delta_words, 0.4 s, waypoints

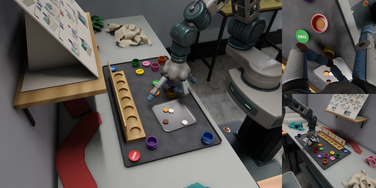R 129 611 661, -6 100 -4, 51 0 -86, 17, tips 0 -18 127, 119 0 142, 0 18 127, -116 0 145. Base. Camera 650, -1 69 73, 100 1 0

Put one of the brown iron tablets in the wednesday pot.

R left 3 down 14 away 10 ccw 1 close 1t500501500i500500499m500499499r500500500 B500500500
